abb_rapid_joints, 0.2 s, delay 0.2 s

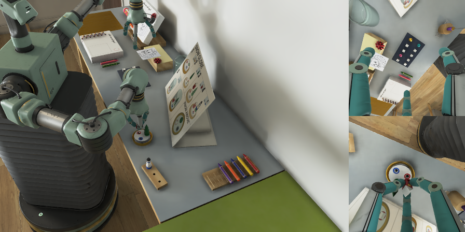R joints 90 26 -84 106 -127 117 109, 463 -80 73, -1 1 -100, -37 93 1, 14, tips 0 -13 146, 14 8 146, -13 8 146. L joints 133 58 -107 108 -109 129 -87, 402 328 255, 0 0 -100, 0 -100 0, 142, tips 0 82 147, 71 -41 147, -71 -41 147. Torso joints 252. Base. Camera 661 -970 959, -4 73 -68, 100 8 3
T_ROB_R: MoveAbsJ [90.3,26.0,-83.9,105.7,-127.1,117.2,109.1], vmax, fine, tool0;
T_ROB_R: g_MoveTo 13.6;
T_ROB_R: Set_thumb [0.0,-13.1,145.8];
T_ROB_R: Set_index [14.1,7.9,146.2];
T_ROB_R: Set_middle [-13.1,7.7,146.0];
T_ROB_L: MoveAbsJ [133.5,58.5,-106.8,108.2,-108.8,128.9,-86.8], vmax, fine, tool0;
T_ROB_L: g_MoveTo 142.1;
T_ROB_L: Set_thumb [0.0,82.0,146.6];
T_ROB_L: Set_index [71.1,-41.0,146.5];
T_ROB_L: Set_middle [-71.1,-41.0,146.5];
Set_torso [251.6];
Set_base [0.0,0.0,0.0];

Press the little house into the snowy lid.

T_ROB_R: MoveAbsJ [86.3,26.2,-85.2,106.0,-129.8,114.1,110.6], vmax, fine, tool0;
T_ROB_R: g_MoveTo 0.5;
T_ROB_R: Set_thumb [0.0,-6.1,142.8];
T_ROB_R: Set_index [2.1,1.9,140.2];
T_ROB_R: Set_middle [-1.1,3.7,140.0];
